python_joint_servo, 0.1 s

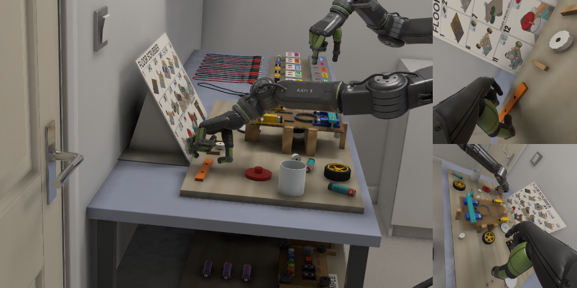R joints 65 57 -42 115 84 -83 7, 452 -205 1046, 0 0 -100, 71 70 0, 50, tips 15 3 125, 15 91 125, 6 44 74, -10 40 66, -22 39 59. L joints 72 16 -76 40 30 -51 25, 743 258 861, 14 45 -88, -99 13 -8, 30, tips 16 -16 107, 16 -78 108, 6 -44 74, -10 -40 66, -21 -39 60. Torso joints 409. Base. Camera 598 1779 1453, 8 -94 -34, -99 -10 6
right.servo_j([1.126, 0.993, -0.736, 2.014, 1.459, -1.441, 0.115])
right.gripper.move(0.050)
right.move_thumb(0.015, 0.003, 0.125)
right.move_index(0.015, 0.091, 0.125)
right.move_middle(0.006, 0.044, 0.074)
right.move_ring(-0.010, 0.040, 0.066)
right.move_little(-0.022, 0.039, 0.059)
left.servo_j([1.260, 0.287, -1.327, 0.695, 0.517, -0.896, 0.428])
left.gripper.move(0.030)
left.move_thumb(0.016, -0.016, 0.107)
left.move_index(0.016, -0.078, 0.108)
left.move_middle(0.006, -0.044, 0.074)
left.move_ring(-0.010, -0.040, 0.066)
left.move_little(-0.021, -0.039, 0.060)
torso.move(0.409)
base.move(0.000, 0.000, 0.000)

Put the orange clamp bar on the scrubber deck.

right.move_thumb(0.015, 0.002, 0.124)
right.move_index(0.015, 0.092, 0.125)
right.move_middle(0.006, 0.043, 0.074)
right.move_little(-0.022, 0.039, 0.058)
left.servo_j([1.259, 0.289, -1.327, 0.701, 0.515, -0.899, 0.431])
left.move_middle(0.006, -0.043, 0.074)
left.move_little(-0.021, -0.039, 0.059)
